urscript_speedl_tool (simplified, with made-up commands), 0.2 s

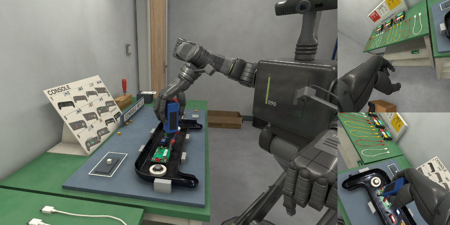R 11 235 631, 1 100 0, -94 1 -34, 36, tips 15 21 124, 22 71 126, 4 72 125, -13 73 120, -28 68 109. L 237 261 280, 1 100 0, 91 -1 41, 24, tips 15 -20 125, 15 -74 126, 6 -44 74, -10 -40 66, -21 -39 59. Base. Camera 428, 0 32 95, 100 -1 0

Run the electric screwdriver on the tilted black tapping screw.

right: speedl(in_tool([0.020, 0.023, 0.004, 0.00, 0.00, 0.00]), a=5)
right: rq_move(199)
right: set_thumb([0.000, 0.000, 0.000])
right: set_index([0.000, 0.000, 0.000])
right: set_middle([0.000, 0.000, 0.000])
right: set_ring([0.000, 0.000, 0.000])
right: set_little([0.000, 0.000, 0.000])
left: speedl(in_tool([0.000, 0.000, 0.000, 0.00, 0.00, 0.00]), a=5)
left: rq_move(190)
left: set_thumb([0.000, 0.000, 0.000])
left: set_index([0.000, 0.000, 0.000])
left: set_middle([0.000, 0.000, 0.000])
left: set_ring([0.000, 0.000, 0.000])
left: set_little([0.000, 0.000, 0.000])
set_base([0.000, 0.000, 0.00])
